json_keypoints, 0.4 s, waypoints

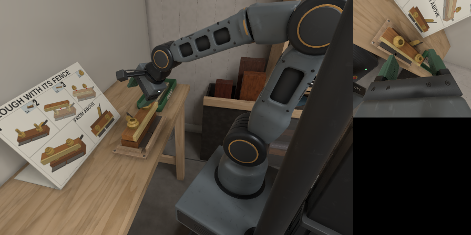R 426 37 240, 63 8 -77, 76 -25 60, 70. Base. Camera -30 461 580, 47 -66 -59, -82 -57 -2
{"arm": {"points": [350.2, 27.1, 333.1, 391.5, 48.3, 213.6, 460.3, 25.8, 267.4]}, "base": [0.0, 0.0, 0.000]}

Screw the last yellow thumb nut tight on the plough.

{"done": true}
